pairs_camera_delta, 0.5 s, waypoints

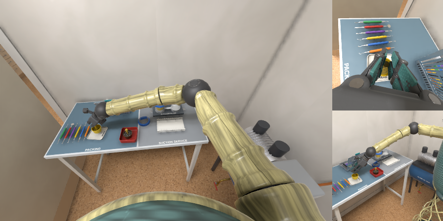R -474 77 852, -64 34 69, 38 -64 67, 14. Camera 756, 0 -73 -69

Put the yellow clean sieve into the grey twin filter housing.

position x=+173 y=-74 z=-15 rotation rx=-0.1 ry=+12.2 rz=+11.3 grip=-14
